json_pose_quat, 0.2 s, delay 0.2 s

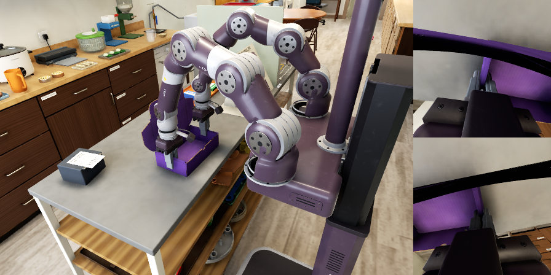R 456 -112 56, -1 -2 -100, 0 -100 2, 8. L 459 119 38, 0 3 -100, 0 -100 -3, 14. Base. Camera -114 739 673, 47 -71 -53, -85 -53 -5
{"right": {"position": [0.456, -0.112, 0.056], "rotation": [0.008, 1.000, -0.001, -0.003], "gripper": 0.008}, "left": {"position": [0.459, 0.119, 0.038], "rotation": [0.013, -1.000, 0.002, -0.001], "gripper": 0.014}, "base": [0.000, 0.000, 0.000]}

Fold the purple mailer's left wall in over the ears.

{"right": {"position": [0.457, -0.112, 0.056], "rotation": [0.012, 1.000, 0.000, -0.003], "gripper": 0.000}, "left": {"position": [0.458, 0.120, 0.036], "rotation": [0.013, -1.000, 0.002, 0.000], "gripper": 0.004}}
